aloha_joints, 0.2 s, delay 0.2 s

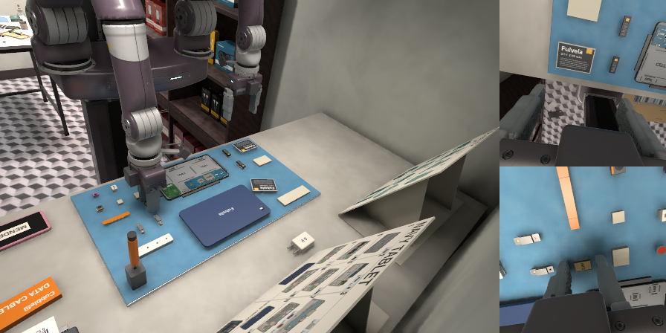R joints -6 37 31 99 2 12 95, 415 -143 30, 0 0 -100, -100 1 0, 34. L joints 5 9 28 131 -2 12 -4, 306 219 140, 0 0 -100, 0 -100 0, 94. Torso joints 785. Base. Camera 932 -361 578, -55 58 -60, 64 75 14
[0.092, 0.150, 0.486, 2.290, -0.027, 0.211, -0.066, 0.99, -0.109, 0.647, 0.548, 1.730, 0.037, 0.211, 1.653, 0.36, 0.785, 0.000, 0.000, 0.000]

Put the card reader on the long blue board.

[0.092, 0.150, 0.486, 2.290, -0.026, 0.211, -0.066, 0.99, -0.111, 0.652, 0.547, 1.725, 0.027, 0.212, 1.664, 0.26, 0.785, 0.000, 0.000, 0.000]
